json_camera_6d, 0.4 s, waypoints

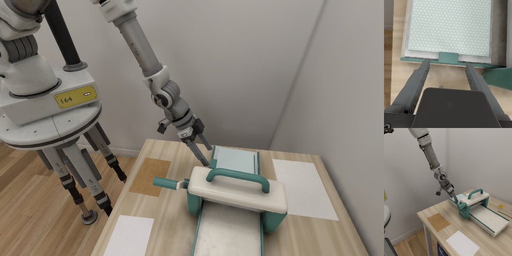R 50 88 608, 49 73 47, -24 63 -74, 60. Camera 550, -1 -76 -65
{"arm": {"position": [0.050, 0.088, 0.608], "rotation": [0.837, -0.252, -0.486, -0.239, 0.631, -0.738], "gripper": 0.060}}

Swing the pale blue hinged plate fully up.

{"arm": {"position": [0.055, 0.091, 0.608], "rotation": [0.835, -0.254, -0.488, -0.239, 0.631, -0.738], "gripper": 0.060}}
